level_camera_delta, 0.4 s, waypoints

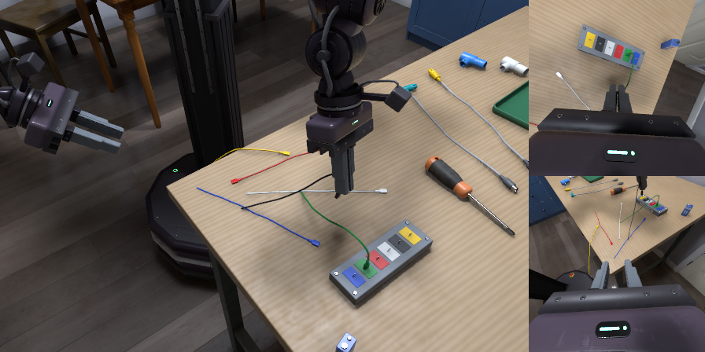R -274 445 530, 81 58 8, 9 0 -100, 28. L 105 481 444, 10 94 -33, -65 -20 -74, 4. Camera 605, -3 72 70, 100 4 0

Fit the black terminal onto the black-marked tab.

R500500500 L573514478496520470496
